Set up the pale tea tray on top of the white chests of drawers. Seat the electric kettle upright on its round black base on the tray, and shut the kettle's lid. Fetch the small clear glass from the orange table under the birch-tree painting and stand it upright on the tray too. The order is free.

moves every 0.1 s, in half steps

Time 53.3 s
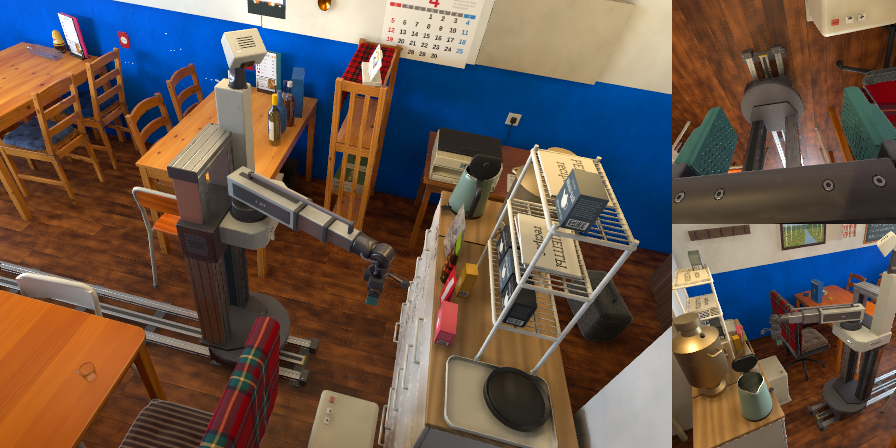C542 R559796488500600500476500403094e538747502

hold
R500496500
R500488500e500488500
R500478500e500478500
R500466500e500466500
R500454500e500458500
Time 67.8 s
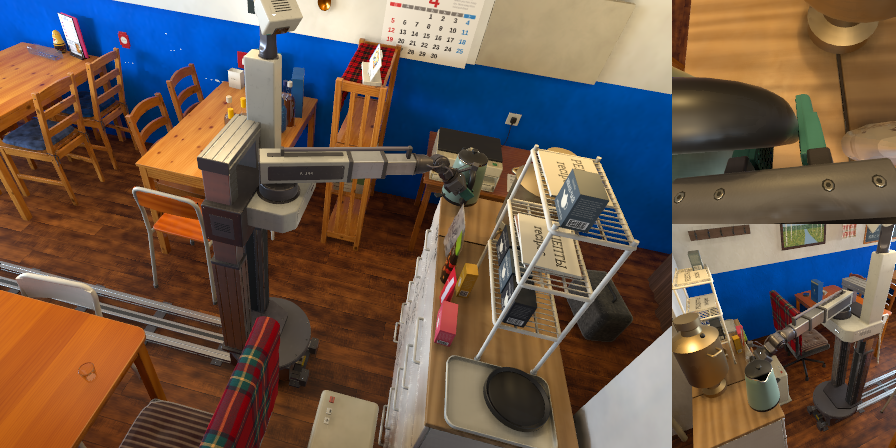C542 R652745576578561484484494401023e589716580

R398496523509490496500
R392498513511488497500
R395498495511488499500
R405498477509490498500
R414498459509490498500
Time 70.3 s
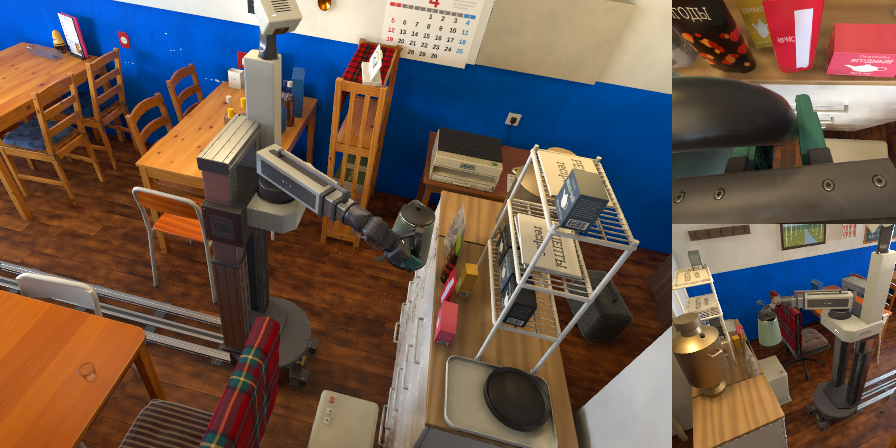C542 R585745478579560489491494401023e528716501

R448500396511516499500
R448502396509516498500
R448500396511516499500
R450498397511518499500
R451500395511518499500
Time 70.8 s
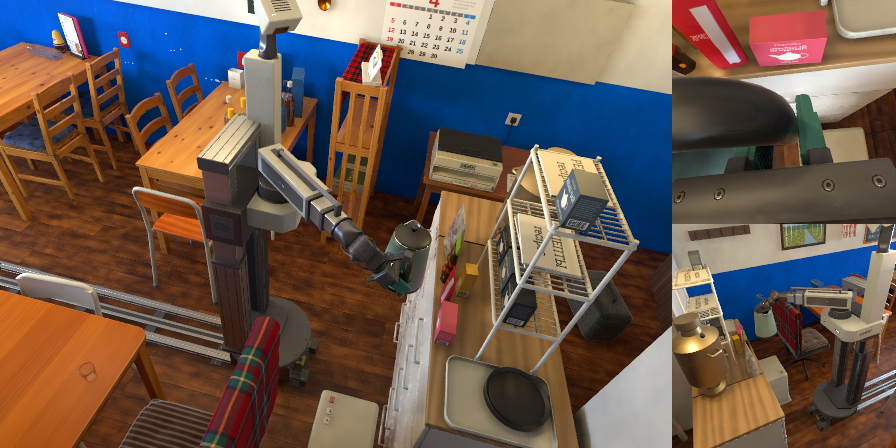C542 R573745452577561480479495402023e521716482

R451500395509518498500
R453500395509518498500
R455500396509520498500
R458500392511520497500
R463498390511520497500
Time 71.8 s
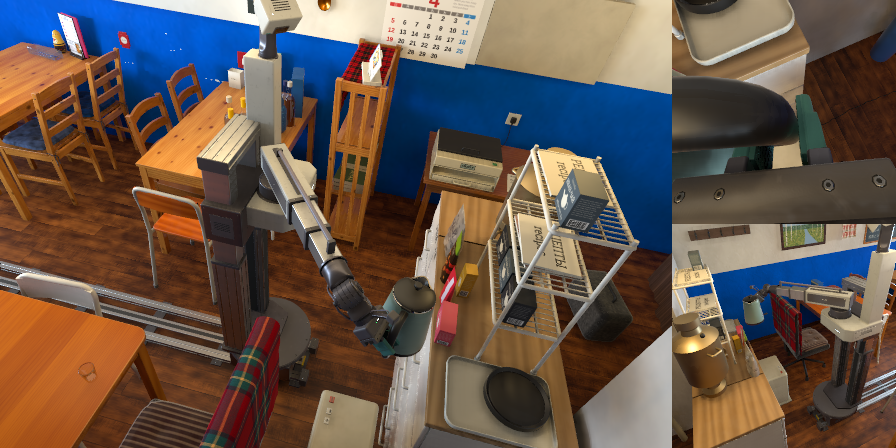C542 R557746398565562457449494414023e515715442

R502498436510514494500e513508448
R503498453508510494500e511510462
R502498471508506494500e507510477
Re503508488
Re501508498
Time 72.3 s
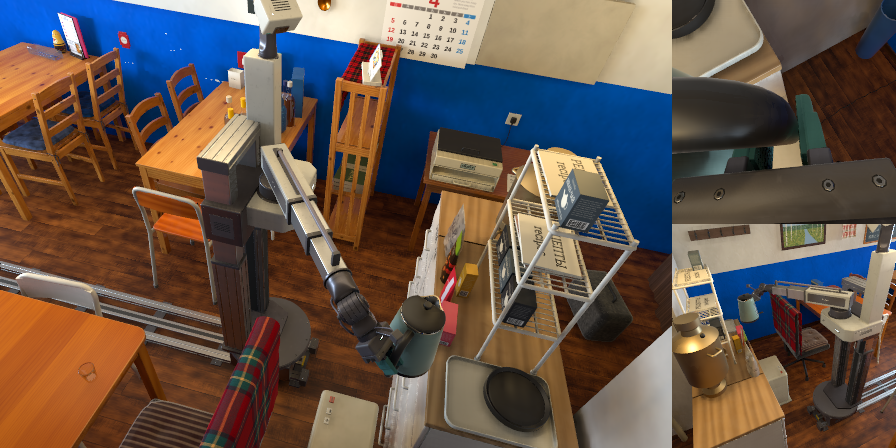C542 R558746386561562452442494419023e518715433

Re499508502
R499496504509500492500e498508501
Re498508501
R499498502507500491500e498508501
R499498504507500491500
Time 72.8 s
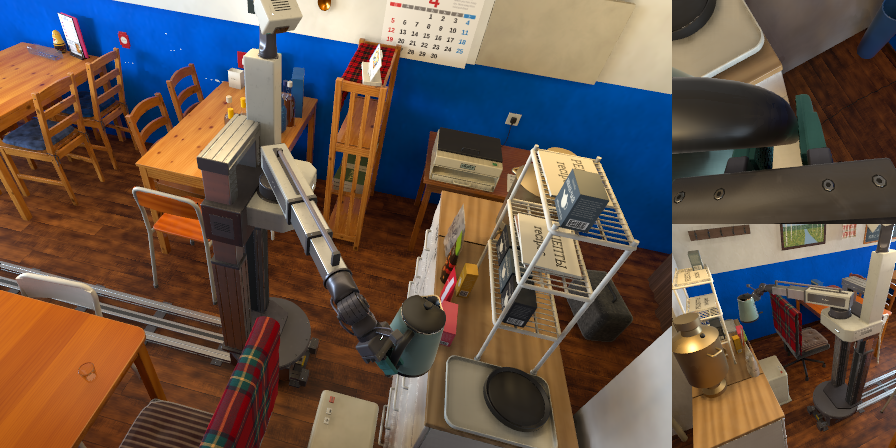C542 R558746386562562452442495419023e518715433

hold
hold
hold
hold
R509496490509504492500
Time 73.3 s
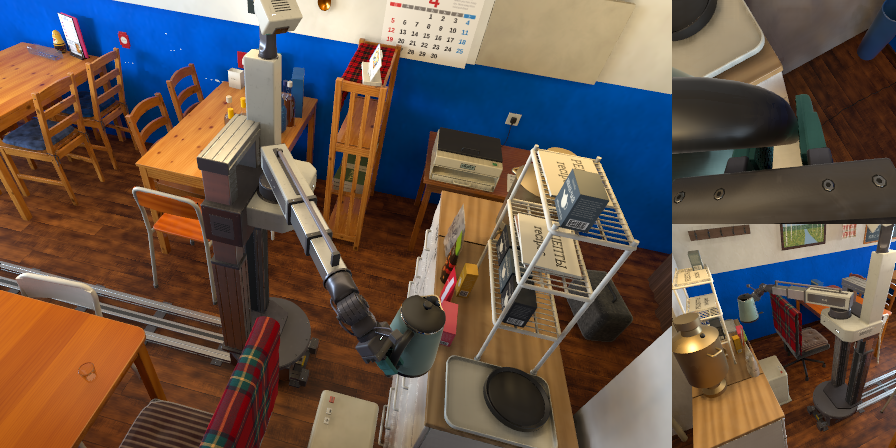C542 R558746386562562452442495419023e518716433

R519496476507506491500
R533496464506510493500
R544498456506512493500
R559498454509514492500
R571498456509514492500
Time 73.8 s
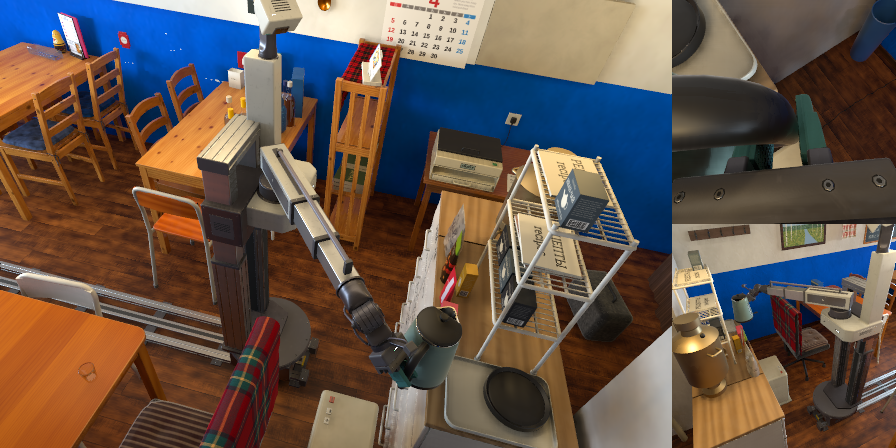C542 R567746377558561447435495424023e528716426

R579496462509516492500
R587496471507514491500e592504476
R591496478507514491500e594506483
R594496485507512491500e595506487
R594496489507510491500e596506490
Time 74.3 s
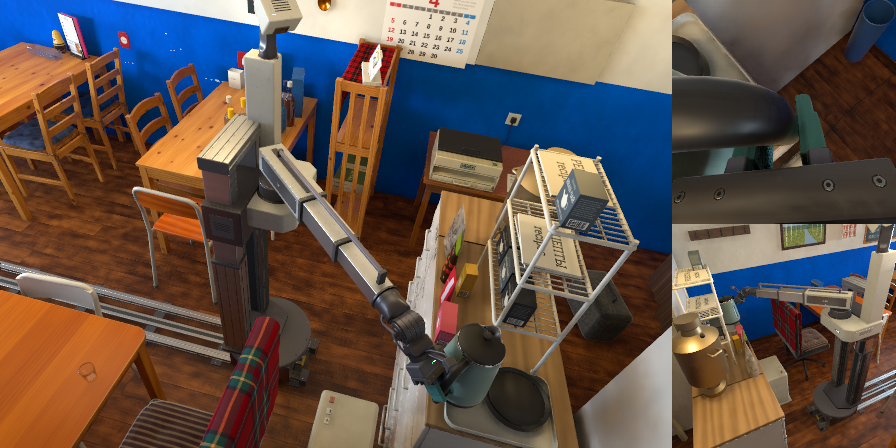C542 R589746369551562440426495433023e551715420

R595496494507510491500e595506494
R594496498507510491500e595506496
R594494500505510491500e594506500
R589494502505508491500e589506500
R582494503505506491500e581506500
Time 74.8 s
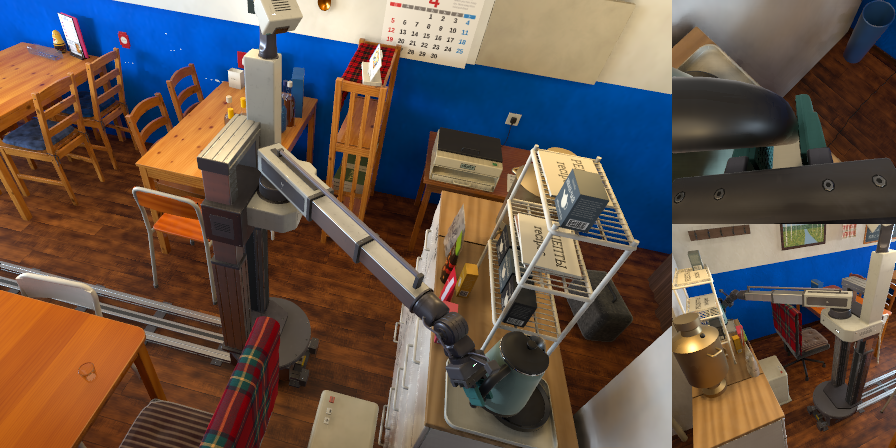C542 R613746367544562435420494440023e575715419

R570494503507504490500e568506501
R557496504507504490500e558508502
R541496503505504491500e541508501
R530496504e532508505
R515494504e516508502
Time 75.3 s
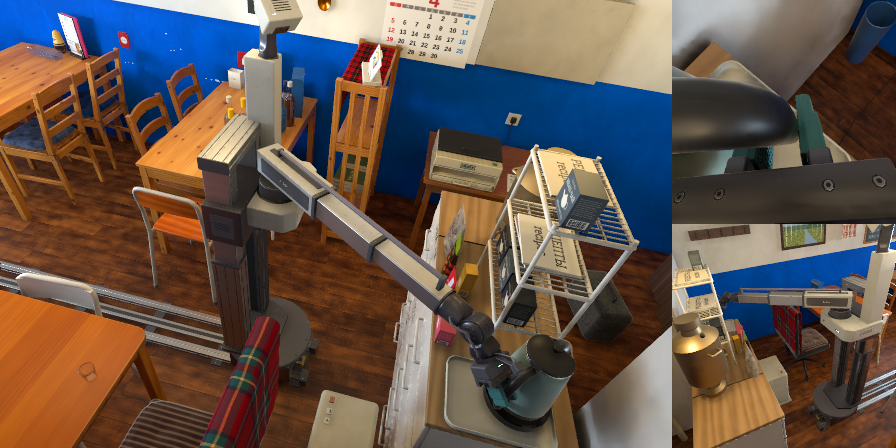C542 R626746367542562433418494444023e589715419

R505494505e504506501
Re498508501
Re498508501
R497496503505500489500e498508501
hold
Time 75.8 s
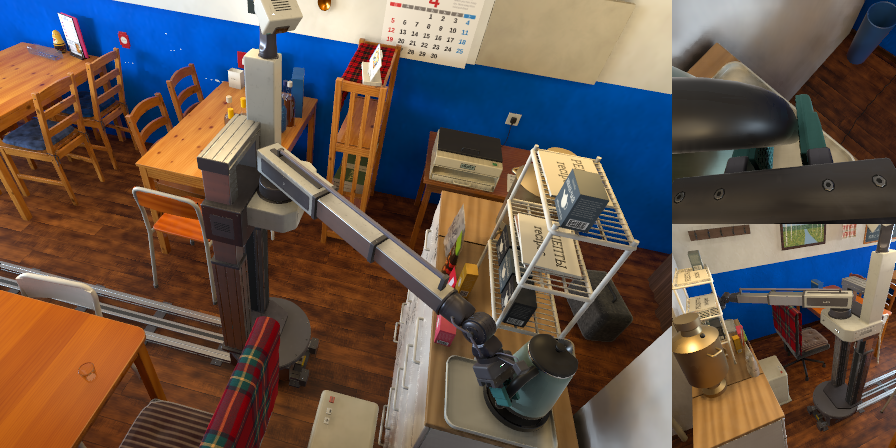C542 R627745367542562433418495443023e590715419

R497496503
R499496504503500490500
hold
hold
R498500506e499508504
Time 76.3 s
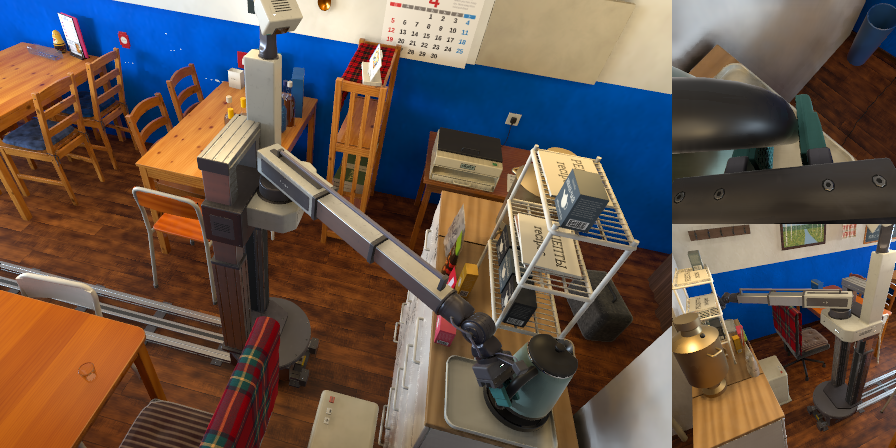C542 R627746367542561433418495443023e590716419

R496514505e499522504
R499530504e499536502
R499542504e500544500
R499540504e498546501
R496528505e497536503
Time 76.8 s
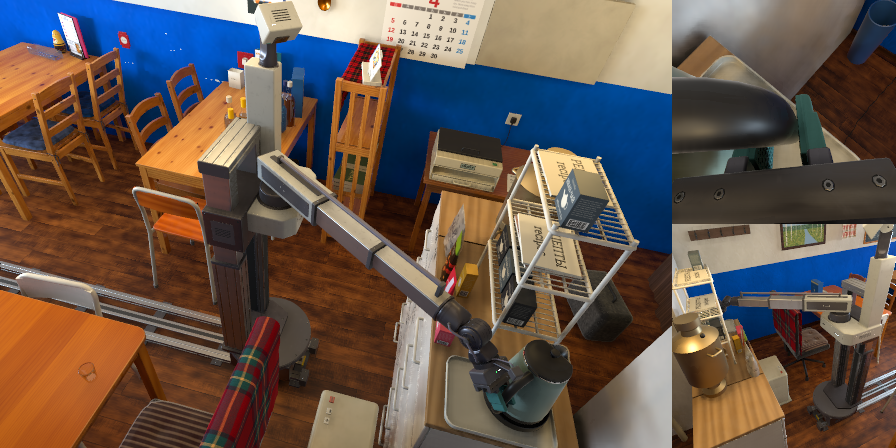C542 R627753367542561433418495444023e590724419

Re498518499
R497500503
hold
hold
R499494502505500491500
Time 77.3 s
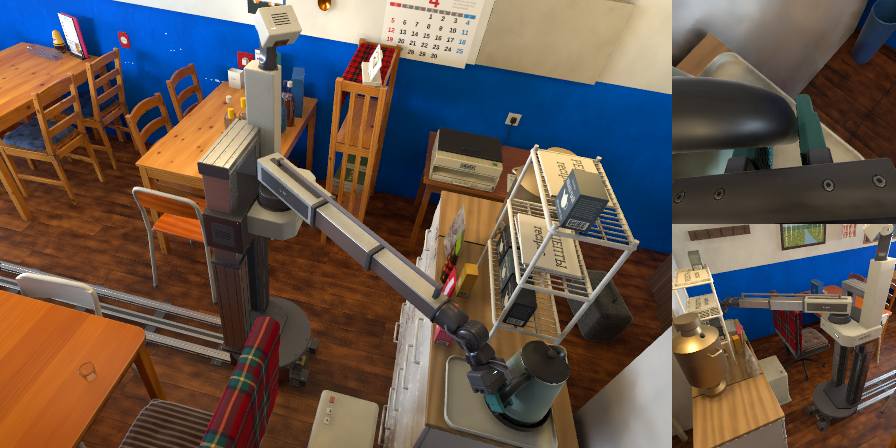C542 R627755368544560433418497444023e589725419

hold
hold
hold
hold
hold
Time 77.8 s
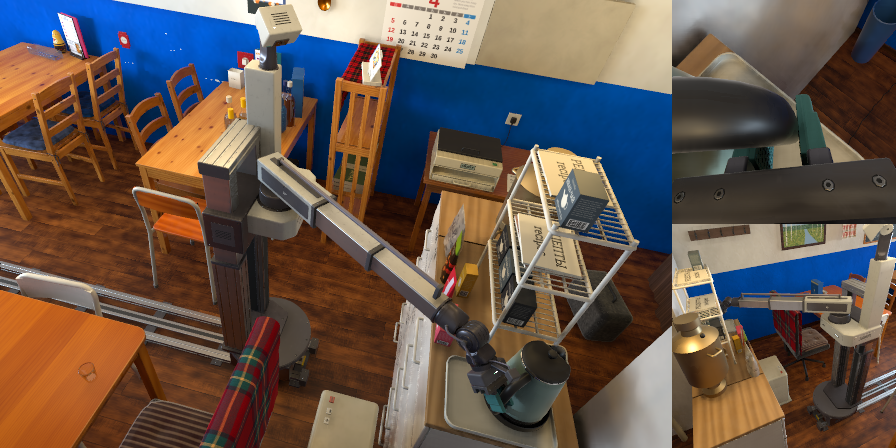C542 R627754367544560433418497443023e589725419

hold
hold
R499502504500500500527
hold
hold
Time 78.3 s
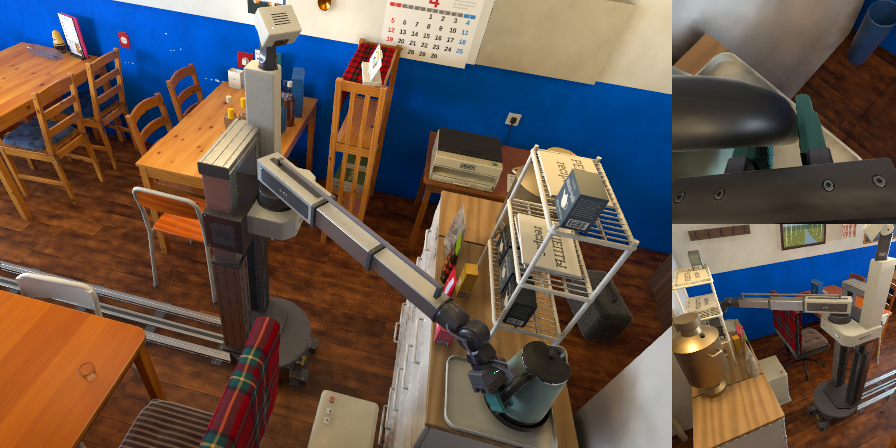C542 R627754368542560432417494444023e590725419

hold
hold
hold
hold
hold
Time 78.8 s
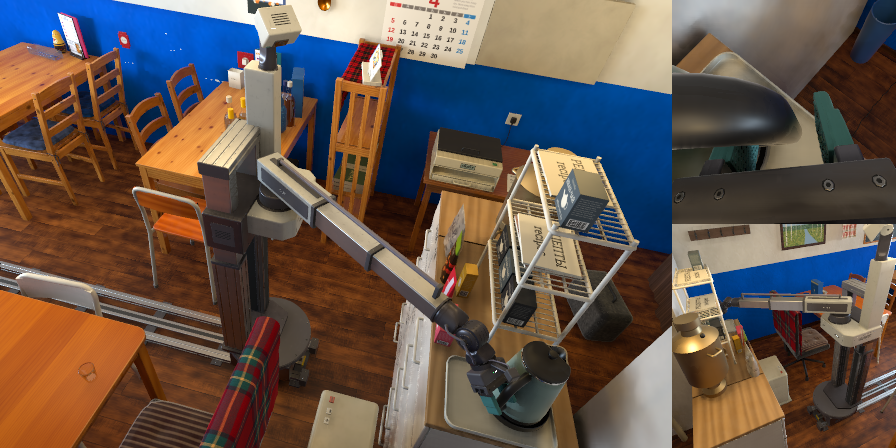C542 R627755368543560433417497444050e589725419

hold
hold
R489500518499500504500
R475502537
R460500561
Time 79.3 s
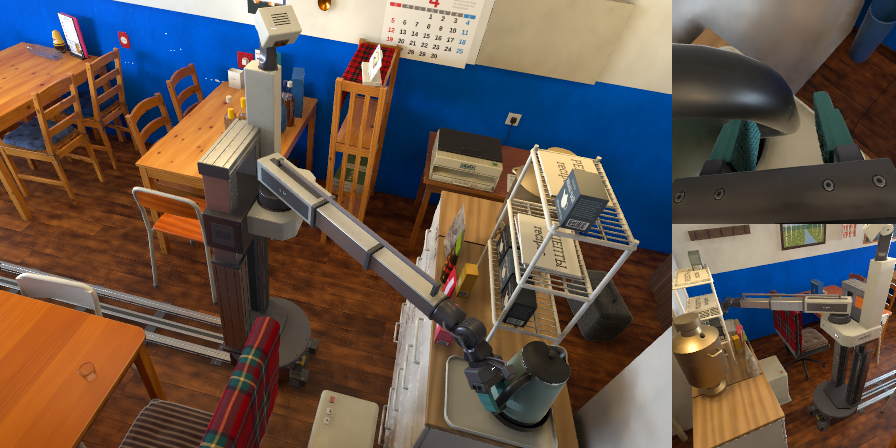C542 R625755371543560433418495444050e587725423

R447500576
R436500586
R425500587500500500528
R416500578500502500500
R404500566502506501500
